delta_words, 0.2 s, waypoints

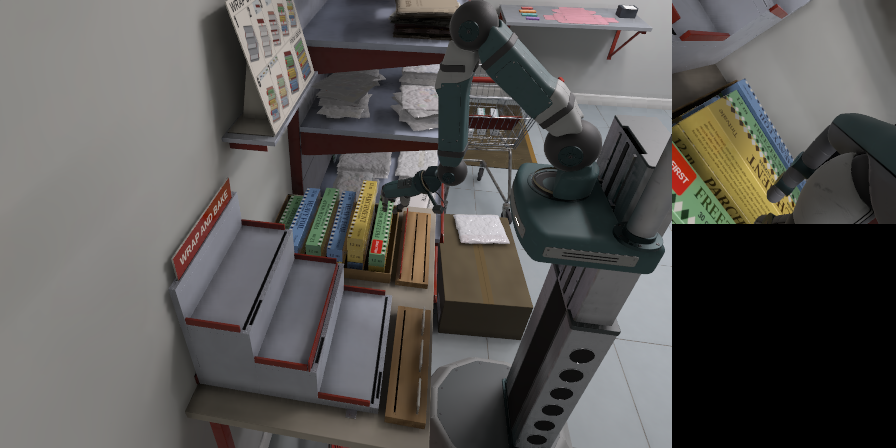R 149 801 1083, -17 93 34, -97 -22 13, 8, tips 15 26 124, 17 55 126, 6 45 63. Base. Camera 1845, 0 62 78, 100 1 0

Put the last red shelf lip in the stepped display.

R right 34 down 40 away 22 tipaway 2 cw 1 tipright 5 close 1t501501500i500500500m500500500 B500500500
